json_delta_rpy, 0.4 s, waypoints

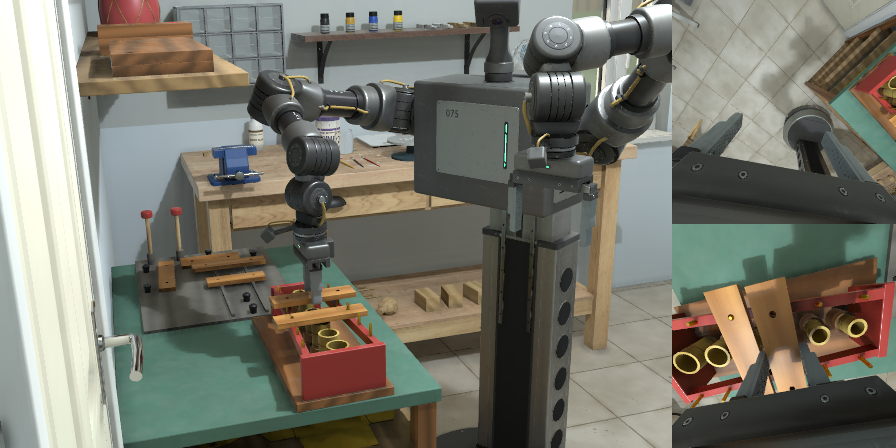R 536 -114 137, -1 0 -100, -47 -88 0, 41. L 499 389 364, 0 0 -100, 0 -100 0, 110. Base. Camera 1559 967 740, -68 -67 -29, -70 72 -3

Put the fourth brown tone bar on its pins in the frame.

{"right": {"position": {"x": 0.1, "y": -0.2, "z": -19.4}, "rotation": {"roll": 0.0, "pitch": -0.1, "yaw": 0.0}, "grip": 0.30}, "left": {"position": {"x": 0.0, "y": -0.1, "z": 0.0}}, "base": {"forward": -0.1, "left": 0.0, "turn_left": 0.0}}
